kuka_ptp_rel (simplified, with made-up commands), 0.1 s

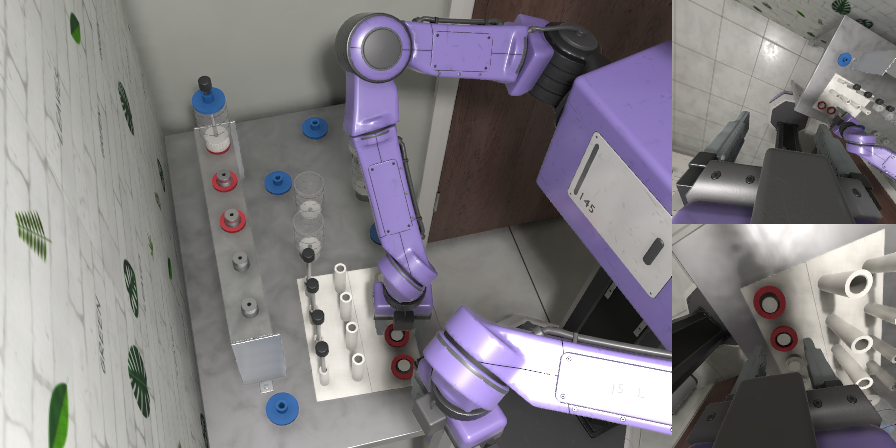R joints 109 23 35 117 -81 -47 35, 377 -130 810, -1 0 -100, 90 -43 0, 54. L joints 147 26 46 93 -12 -97 72, 494 143 1184, 0 0 -100, 0 -100 0, 94. Torso joints 793. Base. Camera 719 318 2020, -24 -48 -85, -90 44 0

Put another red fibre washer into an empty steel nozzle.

R: PTP_REL {A1 -1.17, A2 -0.62, A3 -0.18, A4 -0.93, A5 -0.92, A6 0.58, A7 0.34}
L: PTP_REL {A1 -0.03, A2 -0.04, A3 0.01, A4 -0.06, A5 0.02, A6 -0.02, A7 0.00}
